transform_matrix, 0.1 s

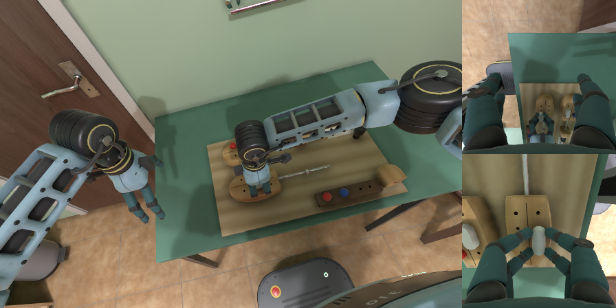R 415 82 85, 0 0 -100, -100 8 0, 16, tips 19 -16 130, 19 16 130, -19 15 130, -19 -16 130. L 423 331 230, 0 1 -100, 100 -8 0, 112, tips 19 66 131, 19 -66 131, -19 -66 131, -19 66 131. Base. Camera 166 136 677, 53 -1 -85, -27 -95 -15
right matrix: -0.080 -0.997 0.000 0.415 -0.997 0.080 0.001 0.082 -0.001 0.000 -1.000 0.085; gripper: 0.016; thumb: 0.019 -0.016 0.130; index: 0.019 0.016 0.130; middle: -0.019 0.015 0.130; ring: -0.019 -0.016 0.130
left matrix: 0.081 0.997 0.003 0.423 0.997 -0.081 0.005 0.331 0.005 0.003 -1.000 0.230; gripper: 0.112; thumb: 0.019 0.066 0.131; index: 0.019 -0.066 0.131; middle: -0.019 -0.066 0.131; ring: -0.019 0.066 0.131
base: 0.000 0.000 0.000

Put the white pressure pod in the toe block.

right matrix: -0.080 -0.997 0.001 0.415 -0.997 0.080 0.002 0.081 -0.002 -0.001 -1.000 0.084; gripper: 0.001; thumb: 0.019 -0.013 0.129; index: 0.019 0.010 0.128; middle: -0.019 0.011 0.129; ring: -0.019 -0.011 0.128
left matrix: 0.081 0.997 0.004 0.423 0.997 -0.081 0.006 0.331 0.006 0.003 -1.000 0.230
